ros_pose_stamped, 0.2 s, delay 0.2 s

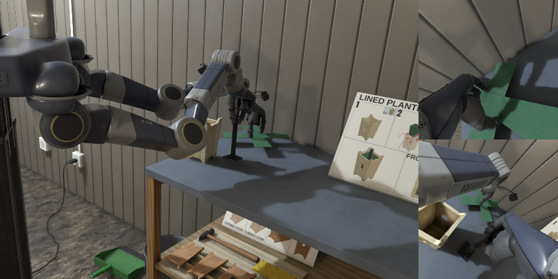R 593 160 170, 0 0 -100, 72 69 0, 6, tips 15 36 124, 24 59 125, 6 57 125, -10 43 56, -22 42 51. L 753 374 47, 4 -6 -100, -79 -61 0, 42, tips 15 -8 125, 16 -85 126, 6 -45 63, -10 -42 56, -22 -42 51. Base. Camera 174 -1099 577, 24 91 -34, 97 -24 5
right_pose: {position: {x: 0.5926, y: 0.1602, z: 0.1696}, orientation: {x: -0.394, y: -0.919, z: 0.001, w: 0.001}}
right_gripper: {position: 0.0064}
right_thumb: {thumb_x: 0.0152, thumb_y: 0.0365, thumb_z: 0.1238}
right_index: {index_x: 0.0237, index_y: 0.0590, index_z: 0.1255}
right_middle: {middle_x: 0.0058, middle_y: 0.0568, middle_z: 0.1248}
right_ring: {ring_x: -0.0099, ring_y: 0.0431, ring_z: 0.0558}
right_little: {little_x: -0.0220, little_y: 0.0420, little_z: 0.0507}
left_pose: {position: {x: 0.7529, y: 0.3739, z: 0.0473}, orientation: {x: 0.897, y: -0.440, z: 0.034, w: 0.018}}
left_gripper: {position: 0.0421}
left_thumb: {thumb_x: 0.0152, thumb_y: -0.0081, thumb_z: 0.1246}
left_index: {index_x: 0.0155, index_y: -0.0849, index_z: 0.1256}
left_middle: {middle_x: 0.0063, middle_y: -0.0455, middle_z: 0.0625}
left_ring: {ring_x: -0.0104, ring_y: -0.0420, ring_z: 0.0563}
left_little: {little_x: -0.0219, little_y: -0.0415, little_z: 0.0510}
base: {forward: 0.0000, left: 0.0000, turn_left: 0.000}

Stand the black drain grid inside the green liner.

right_pose: {position: {x: 0.5923, y: 0.1601, z: 0.2619}, orientation: {x: -0.375, y: -0.927, z: 0.002, w: 0.002}}
right_gripper: {position: 0.0000}
right_thumb: {thumb_x: 0.0174, thumb_y: 0.0526, thumb_z: 0.1177}
right_index: {index_x: 0.0217, index_y: 0.0490, index_z: 0.1215}
right_middle: {middle_x: 0.0055, middle_y: 0.0493, middle_z: 0.1213}
right_ring: {ring_x: -0.0101, ring_y: 0.0433, ring_z: 0.0557}
right_little: {little_x: -0.0214, little_y: 0.0416, little_z: 0.0510}
left_pose: {position: {x: 0.7275, y: 0.3664, z: 0.1403}, orientation: {x: 0.861, y: -0.507, z: 0.032, w: 0.022}}
left_gripper: {position: 0.0272}
left_thumb: {thumb_x: 0.0160, thumb_y: -0.0254, thumb_z: 0.1234}
left_index: {index_x: 0.0167, index_y: -0.0685, index_z: 0.1243}
left_middle: {middle_x: 0.0063, middle_y: -0.0455, middle_z: 0.0624}
left_ring: {ring_x: -0.0106, ring_y: -0.0422, ring_z: 0.0561}
left_little: {little_x: -0.0214, little_y: -0.0410, little_z: 0.0516}
base: {forward: -0.0001, left: 0.0000, turn_left: 0.000}
